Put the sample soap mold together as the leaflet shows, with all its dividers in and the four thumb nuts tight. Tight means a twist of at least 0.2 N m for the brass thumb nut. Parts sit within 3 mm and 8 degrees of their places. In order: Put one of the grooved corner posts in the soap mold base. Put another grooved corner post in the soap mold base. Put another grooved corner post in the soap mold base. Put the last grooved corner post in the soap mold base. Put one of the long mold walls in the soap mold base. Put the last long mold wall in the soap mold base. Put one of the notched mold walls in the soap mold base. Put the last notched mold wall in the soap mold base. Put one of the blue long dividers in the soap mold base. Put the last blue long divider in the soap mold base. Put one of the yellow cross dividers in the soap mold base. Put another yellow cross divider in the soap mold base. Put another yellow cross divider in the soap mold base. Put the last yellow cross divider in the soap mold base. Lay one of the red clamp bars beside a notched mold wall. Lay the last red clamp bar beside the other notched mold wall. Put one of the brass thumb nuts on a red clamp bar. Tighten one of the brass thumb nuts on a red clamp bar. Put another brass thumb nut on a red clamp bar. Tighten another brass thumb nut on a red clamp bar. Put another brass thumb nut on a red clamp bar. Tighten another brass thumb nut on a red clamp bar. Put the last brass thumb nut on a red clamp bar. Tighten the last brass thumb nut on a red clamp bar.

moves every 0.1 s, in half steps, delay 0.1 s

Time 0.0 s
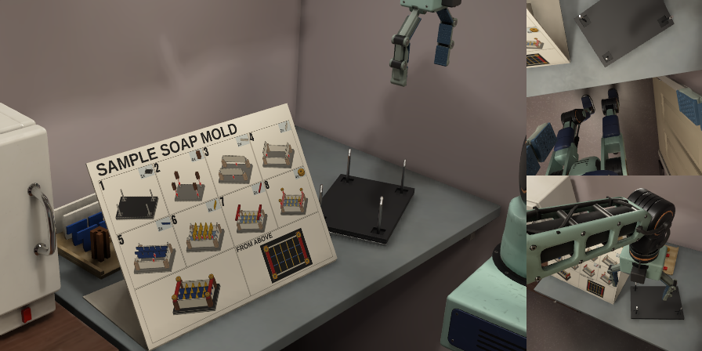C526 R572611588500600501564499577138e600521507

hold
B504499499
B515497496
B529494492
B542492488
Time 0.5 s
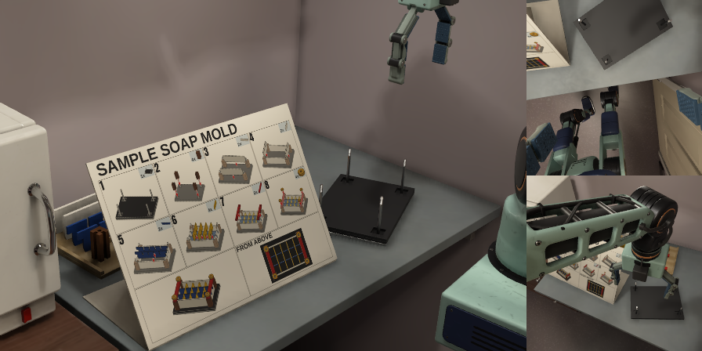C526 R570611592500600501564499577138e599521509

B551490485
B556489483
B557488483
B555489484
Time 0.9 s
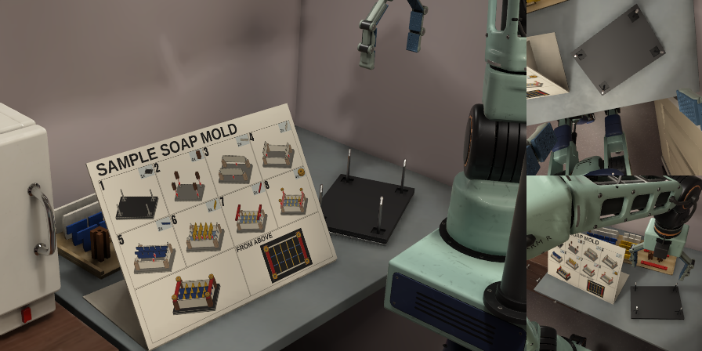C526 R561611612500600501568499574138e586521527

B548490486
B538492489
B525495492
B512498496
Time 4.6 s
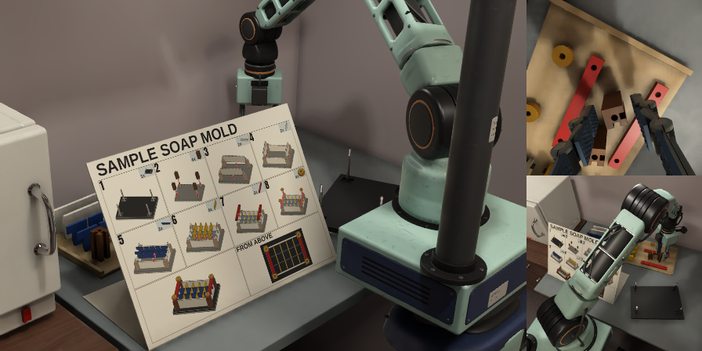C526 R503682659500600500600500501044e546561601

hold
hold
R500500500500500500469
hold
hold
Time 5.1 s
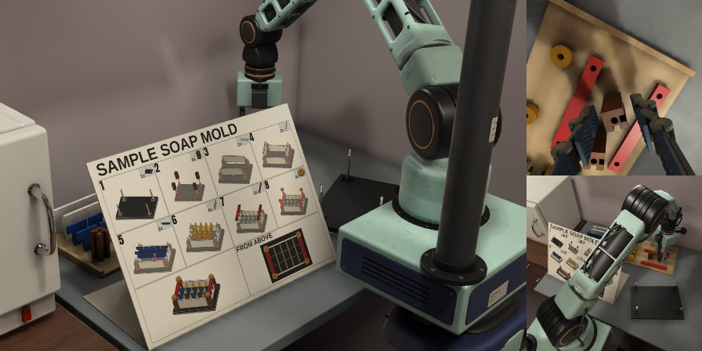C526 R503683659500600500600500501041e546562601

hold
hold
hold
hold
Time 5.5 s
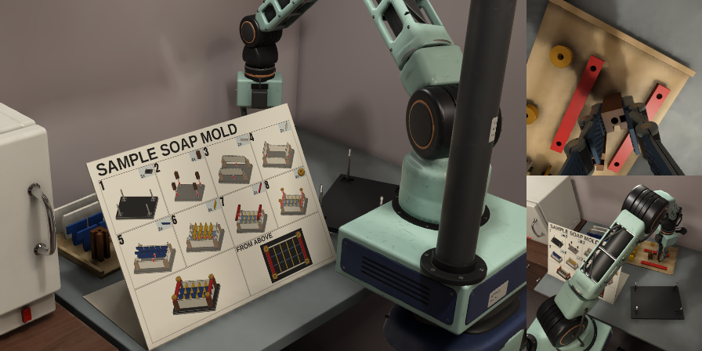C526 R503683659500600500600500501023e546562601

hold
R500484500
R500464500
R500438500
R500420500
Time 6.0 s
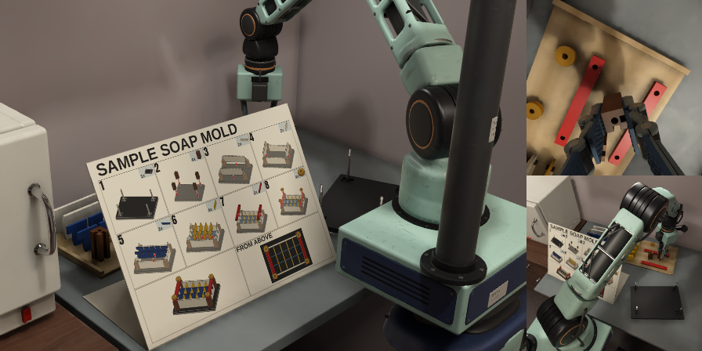C526 R503678659500600500600500501023e546560600

R507410499500502500500
R519414498498504499500
R545436493498510499500
R572462487498518499500
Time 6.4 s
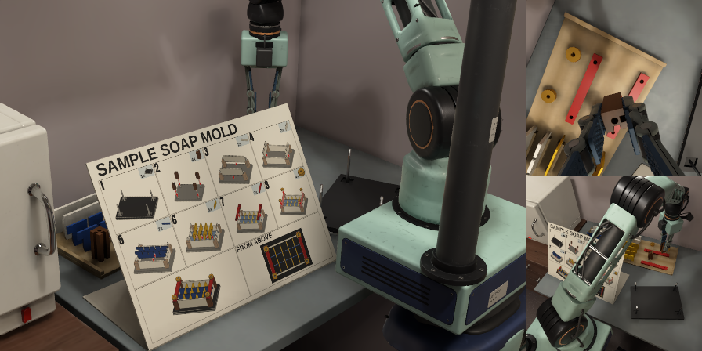C526 R506659658500600501600500498023e550550594

R597484481500524500500
R611494479500526500500e556462471
R616498479498528499500
R618500480498528499500
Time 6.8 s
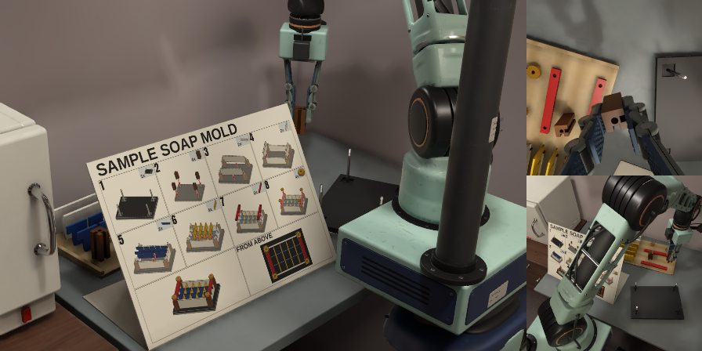C526 R528655654500600501598500480023e560541587

R606502481498524499500
R588502482498520499500
R559508488499514497500
R529516494501508498500
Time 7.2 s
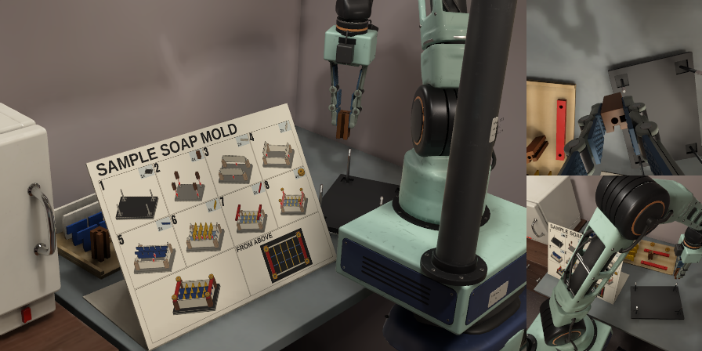C526 R550656650500600500593500463023e569536581

R509524500
R503526499
R500516500
R500504500500500500500
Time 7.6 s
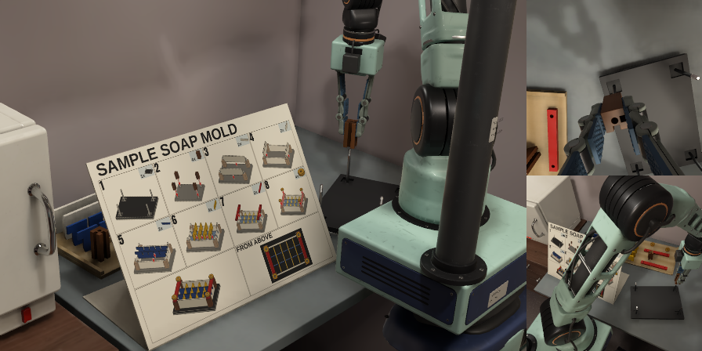C526 R552661650501600500592500461023e569537583

hold
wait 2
R500502500
R499504502
R500508500
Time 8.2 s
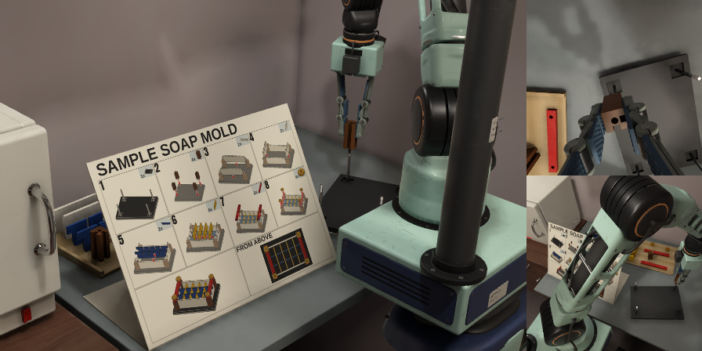C526 R552661650501600500592500461023e569537583

R502510501
R500512500
R500512500
R500512500
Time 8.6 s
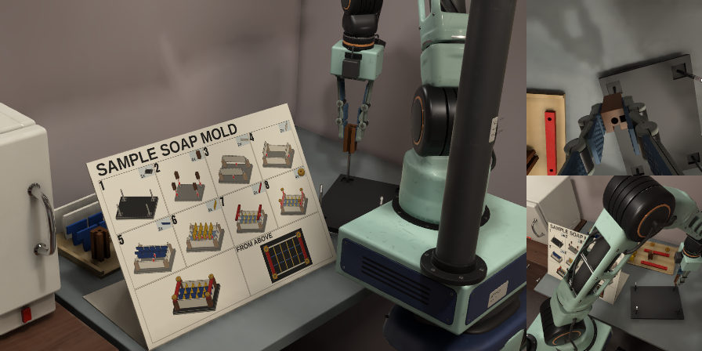C526 R552663650500600500592500461023e569538584

R500510500
R500510500
R500510500
R500512500
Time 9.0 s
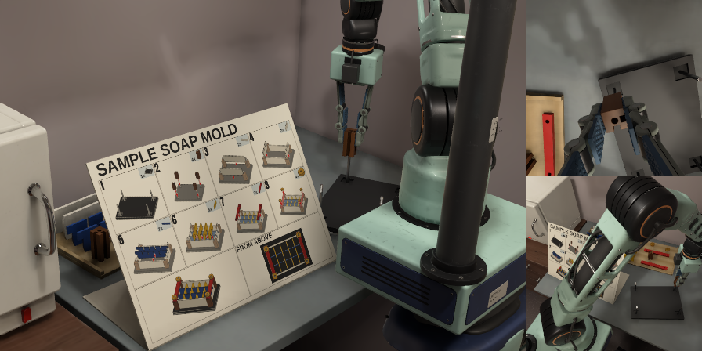C526 R552666650501600500592500461023e569539585

R500512500
R500512500
R500510500
R500510500
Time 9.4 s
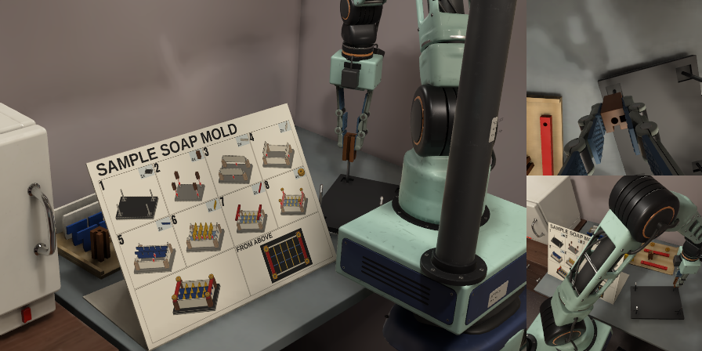C526 R552669650501600500592500461023e569540587

R500510500
R500512500
R500512500
R500510500
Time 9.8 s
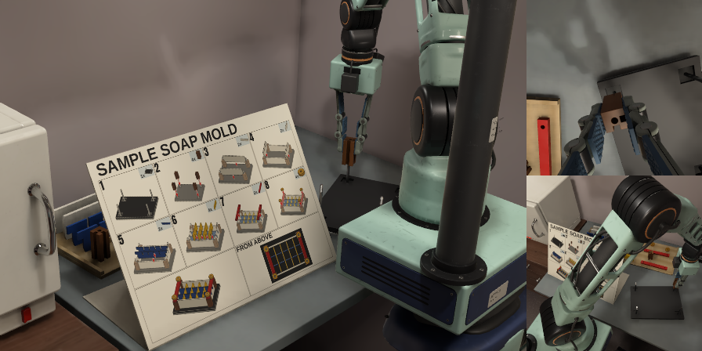C526 R552671650501600500592500461023e569541588

R501510498
R501512498
R500512500
R499510502
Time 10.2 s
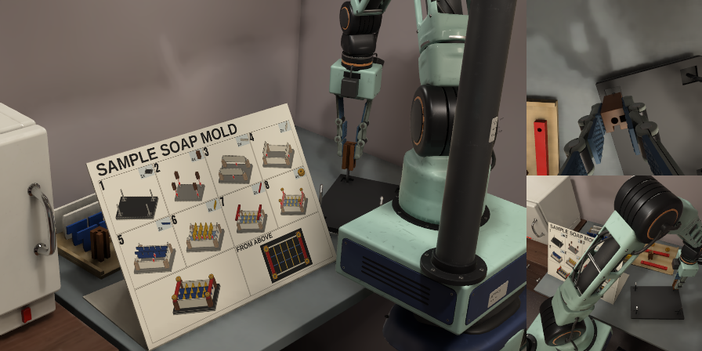C526 R552673650501600500592500461023e568542589

R499510502
R500512500
R501512498
R501512498
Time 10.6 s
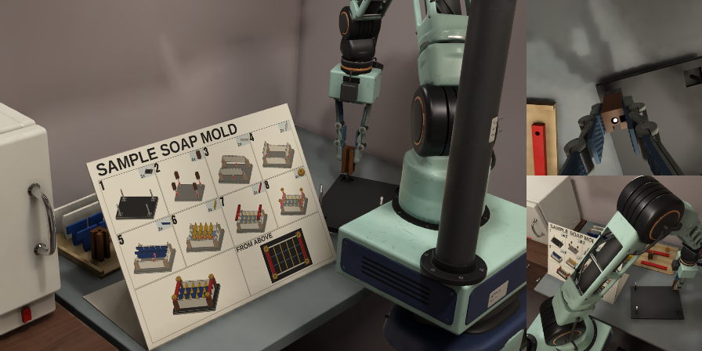C526 R552676650500600500592500461023e568543591

R500510500
R499510502
R499510502
R500512500
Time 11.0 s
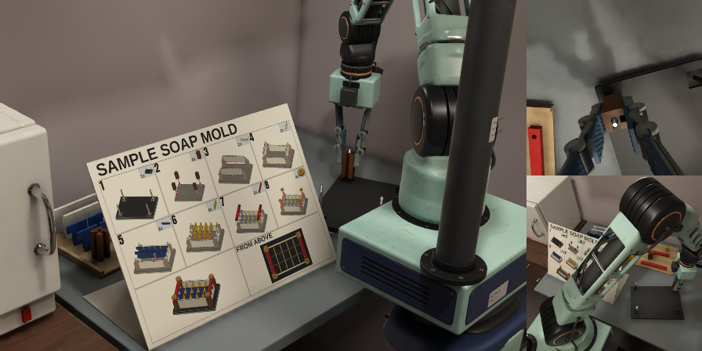C526 R552678650500600500592500461023e568544592

R500512500
R500512500
R500510500
R500510500
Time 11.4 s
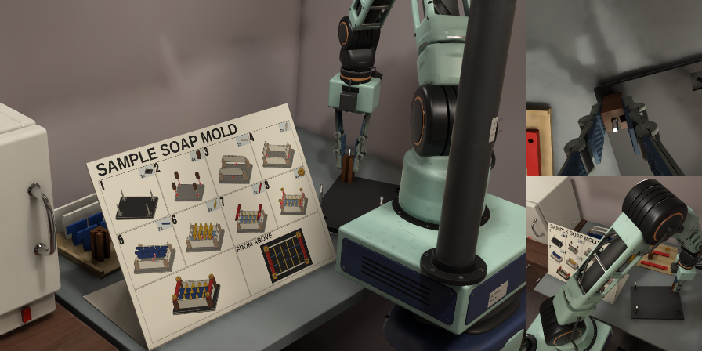C526 R552681650501600500592500461023e568546593

R500510500
R500506500
R500500500
hold
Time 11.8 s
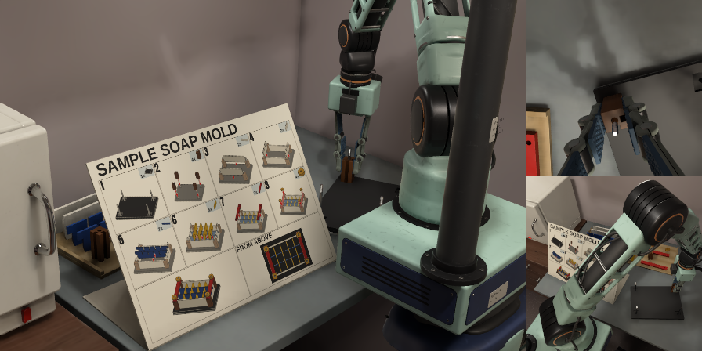C526 R552682650500600500592500461023e567546594

hold
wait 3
R501500498500500500515
R501500498500500500510
hold
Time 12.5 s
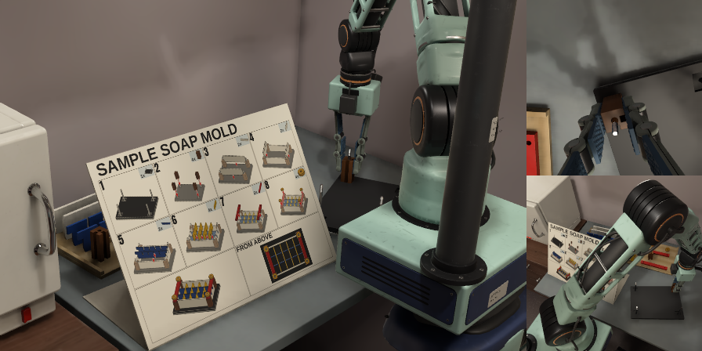C526 R552682650500600500592500461024e567546594

hold
R500496500
R499480502
R499462502
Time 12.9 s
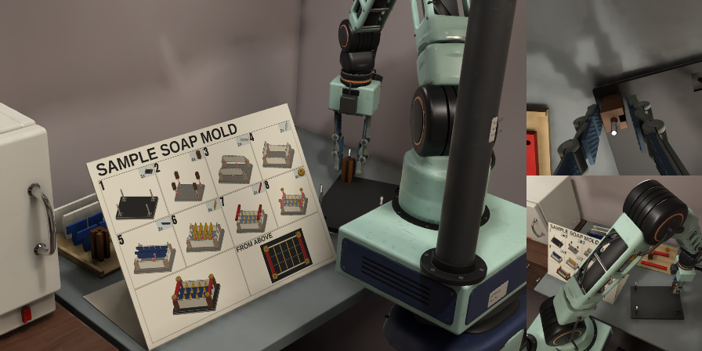C526 R552682650500600500592500461033e567546594

R500438500
R498428499500500500511
R492444498
R477470498
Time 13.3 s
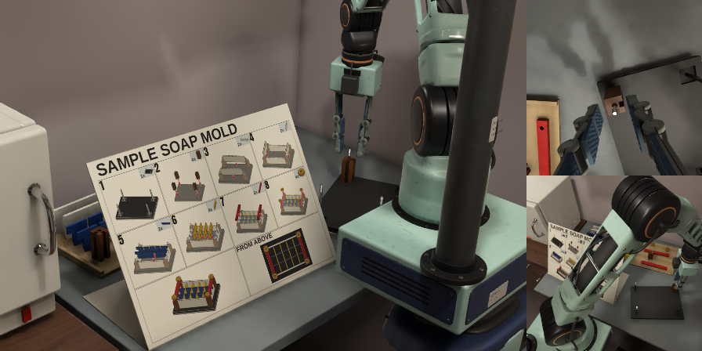C526 R552669650500600501592500461035e568540587

R443490500
R412498499
R389502497500498500500
R381502495
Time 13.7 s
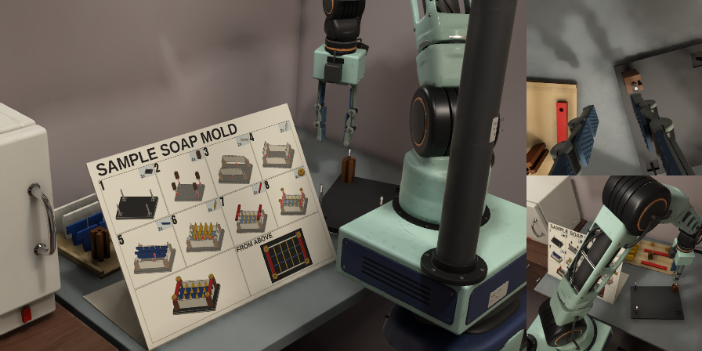C526 R540665650500600501592500461044e563539586

R374500496499498502500
R374502496
R378514496500498500500e443534518
R390526495
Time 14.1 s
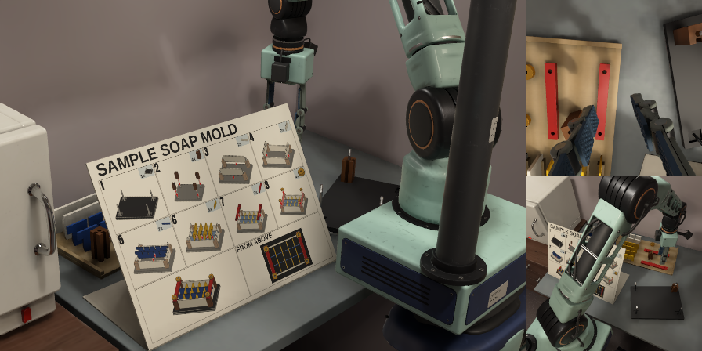C526 R513666649500600500593500463044e550544588

R419532498
R453528500501498503500
R482516500
hold
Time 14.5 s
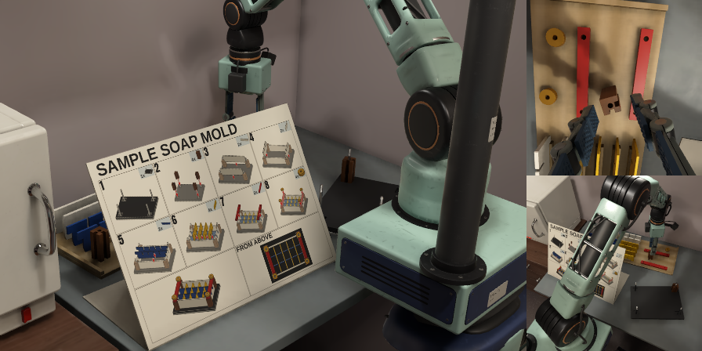C526 R495672648501600500593499464044e540552591

hold
R500498500
hold
R500500500
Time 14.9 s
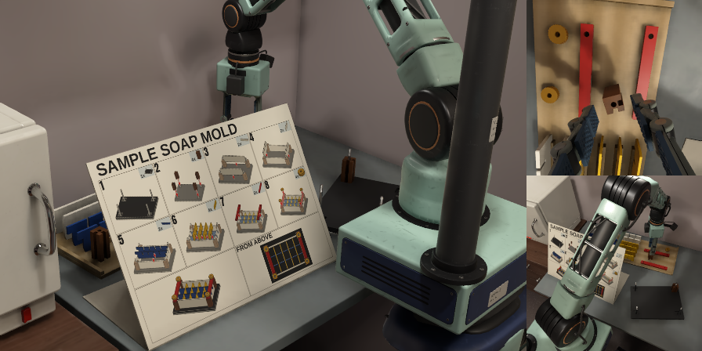C526 R494672648500600500593500464044e540552591

R500506500
R499516502
R499530502
R500544500
R500542500
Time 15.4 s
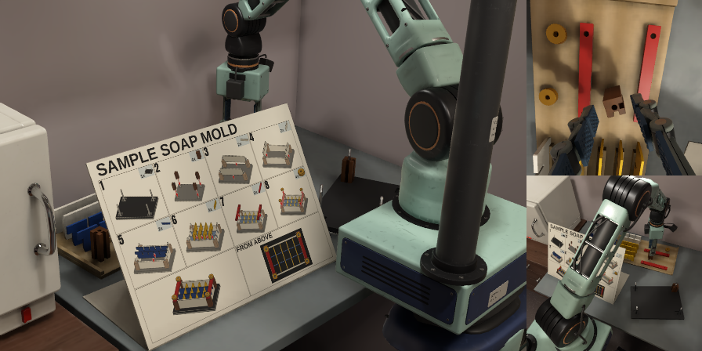C526 R494676648500600500593500464044e539554593

R500532500
R500518500
hold
hold
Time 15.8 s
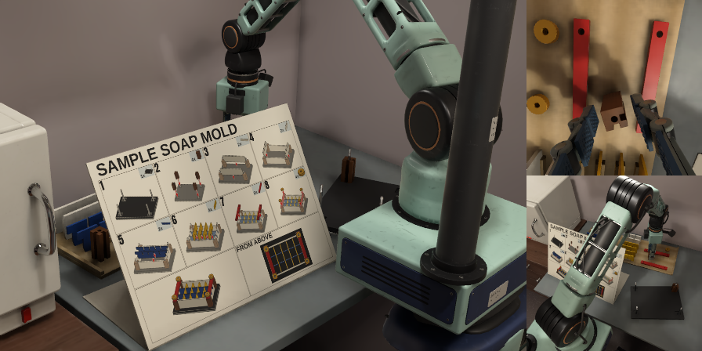C526 R494683648500600500593500464044e537558595

R500500500500500500468
hold
hold
hold
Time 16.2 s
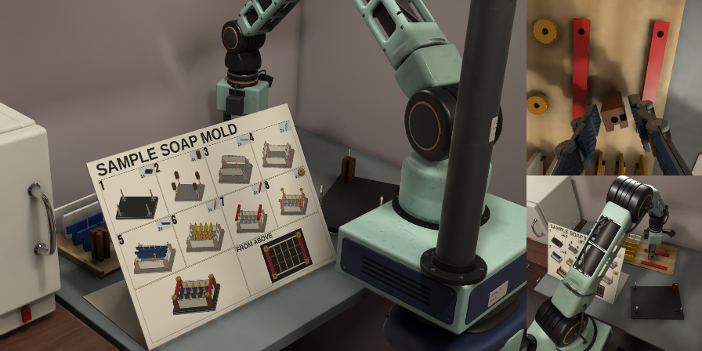C526 R494683648500600500593500464033e537558595

hold
hold
hold
hold
R500482500
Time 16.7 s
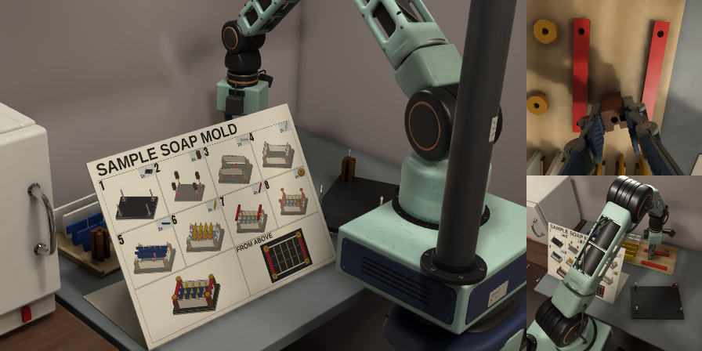C526 R494683648500600500593500464023e537558595

R502460501
R512432499500506500500
R529412496500516500500
R562406491498532499500
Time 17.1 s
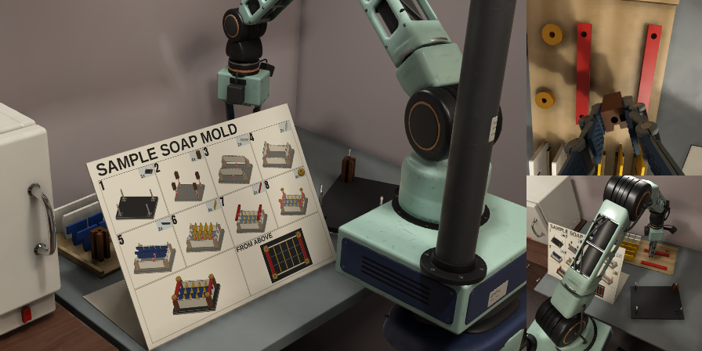C526 R495675648500600500593501462023e539553592

R591412490498548499500
R612440486498560499500
R624470485498568499500e554456461
R628490485498570499500
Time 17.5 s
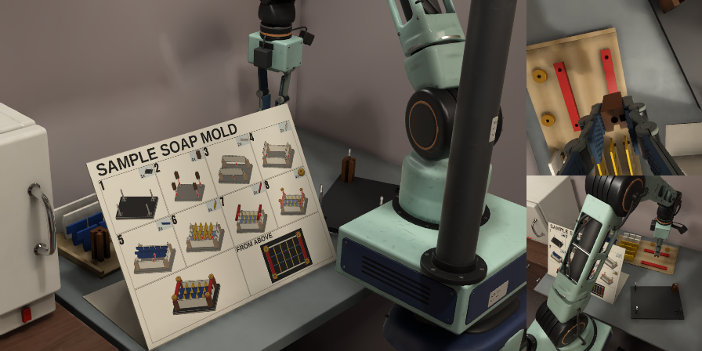C526 R513657646499600501575501434023e550539581

R628498485498568499500
R628500485498568499500
R627500484498568499500
R627500484499568497500
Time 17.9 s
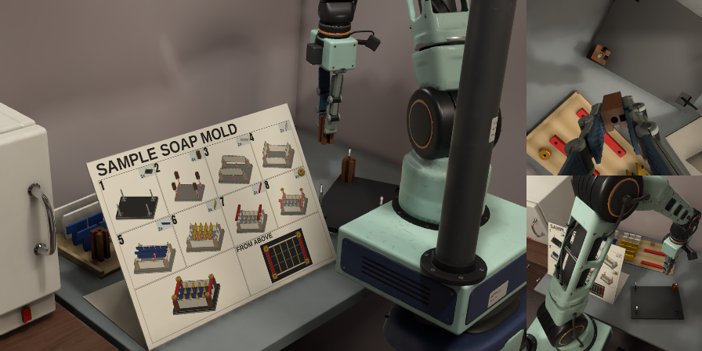C526 R542656642499600500531501405023e560532575

R624500485499566497500
R617500486498564499500
R603500487498556499500
R570508491499538497500
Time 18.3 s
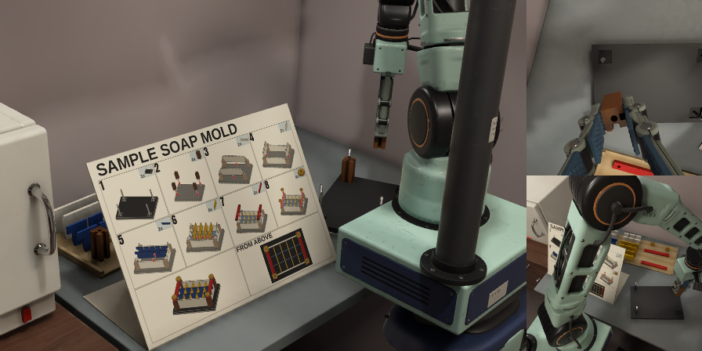C526 R569656639499600500480500402023e566530572

R539516496501520498500
R516524499501508498500
R504526500
R499516502
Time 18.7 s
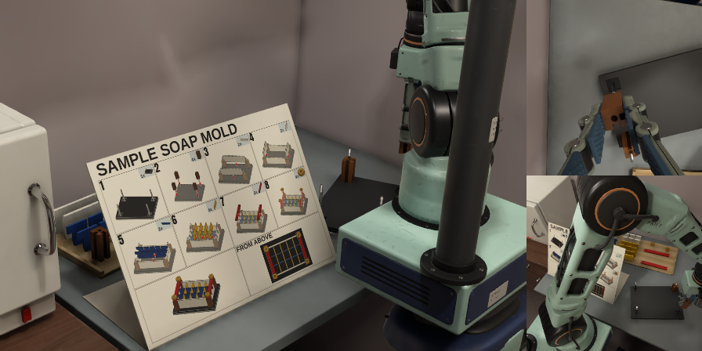C526 R580659638499600500461500408023e569531573

hold
R498500499
hold
R500500500
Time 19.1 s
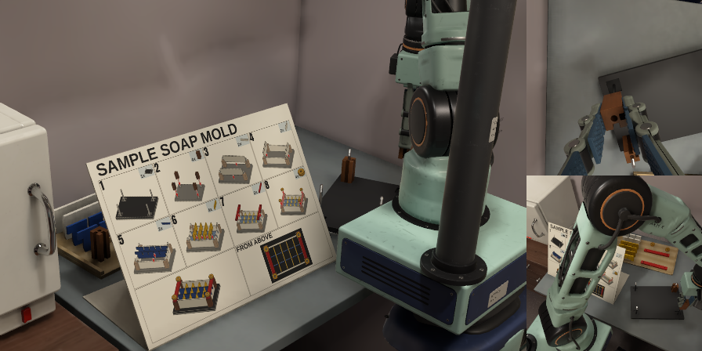C526 R580661638499600500461500408023e568532575

hold
R501504498
R501508498
R500510500
R500510500
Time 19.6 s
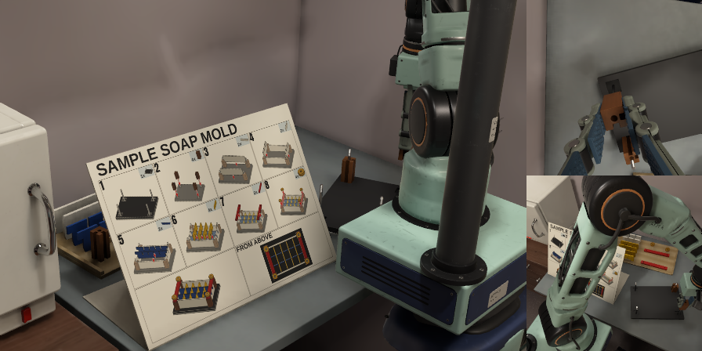C526 R580662638499600500462500408023e568532575

R500510500
R500512500
R500512500
R500512500
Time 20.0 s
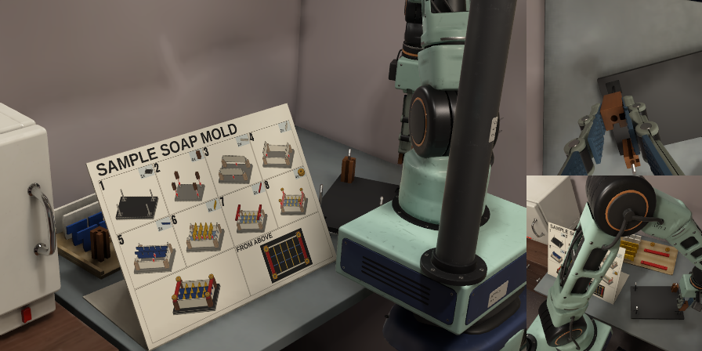C526 R580664638499600500462500408023e568533577

R500510500
R500510500
R500500500
hold
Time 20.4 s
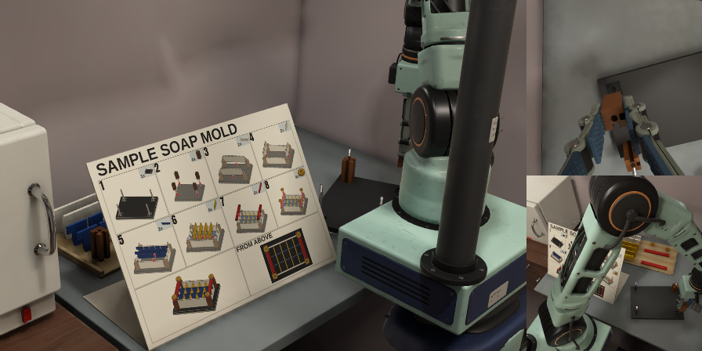C526 R580666638499600500462500408023e568533578

hold
hold
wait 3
R501498498
R501500498
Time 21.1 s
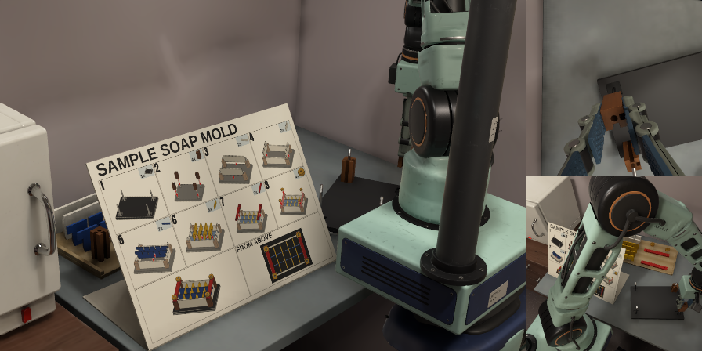C526 R580666638499600500462500408023e568533577

R501504498
R500510500
R500500500
hold
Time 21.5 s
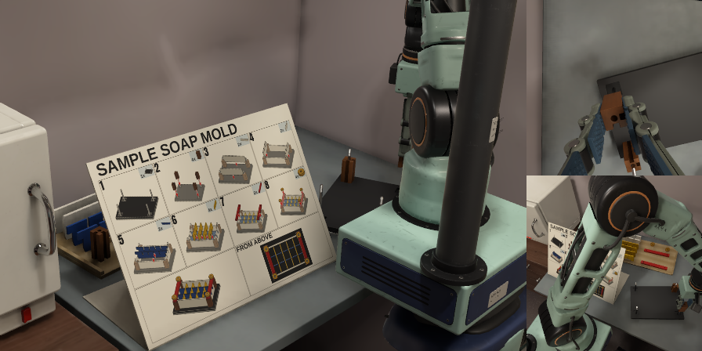C526 R580666638499600500462500408023e568533577

hold
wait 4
R500500500500502500500
hold
R500502500
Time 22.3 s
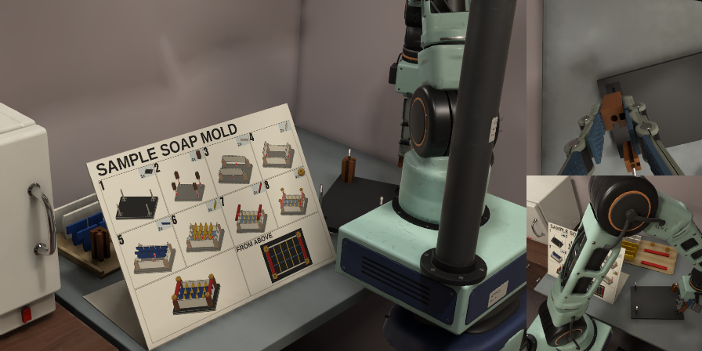C526 R580666638499600500461500408023e568533577

R500508500
R500512500
R500500500
hold
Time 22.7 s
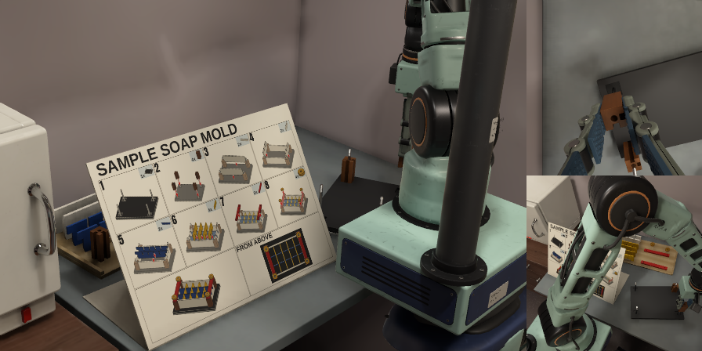C526 R580666638499600501461500408023e568533578

hold
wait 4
R500498500
hold
R501504498
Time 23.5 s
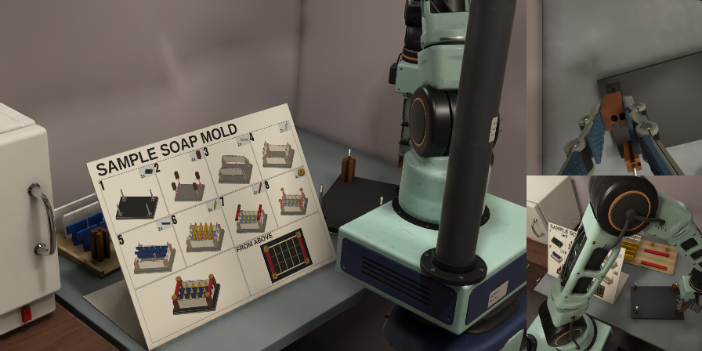C526 R580666638499600500461500408023e568533577

R501510498
R500500500
hold
hold
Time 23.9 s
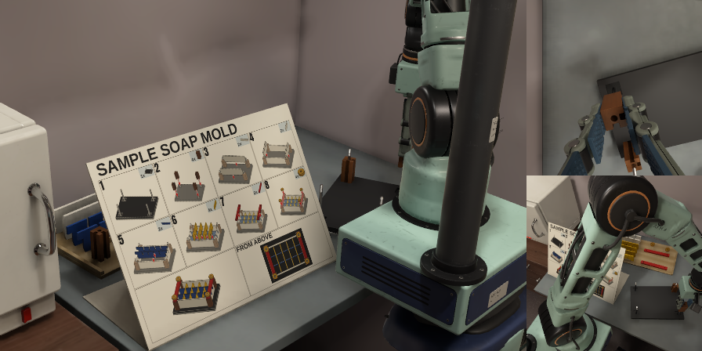C526 R580666638499600501461500408023e568533577

hold
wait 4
R502498501500498500500
R502502501
R500506500
